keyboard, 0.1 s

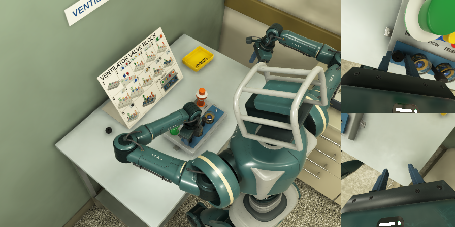R 396 1147 1093, -25 97 -2, -10 0 99, 53. L 77 1234 729, 0 100 -1, 52 1 85, 37. Base. Camera 1299, 0 82 58, 100 1 0

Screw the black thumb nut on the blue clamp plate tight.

L> q11
